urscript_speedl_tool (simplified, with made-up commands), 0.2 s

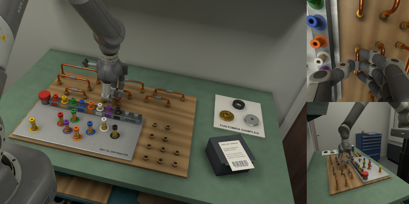R -101 700 832, 1 100 5, 20 -5 98, 9, tips 0 -18 175, 30 11 177, 0 14 178, -30 11 178. Base. Camera 758, 6 65 75, 100 -9 0

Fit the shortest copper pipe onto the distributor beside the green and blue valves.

speedl(in_tool([0.001, 0.001, -0.056, 0.00, 0.00, 0.00]), a=5)
rq_move(255)
set_thumb([0.000, 0.000, 0.000])
set_index([0.000, 0.000, 0.000])
set_middle([0.000, 0.000, 0.000])
set_ring([0.000, 0.000, 0.000])
set_base([0.000, 0.000, 0.00])
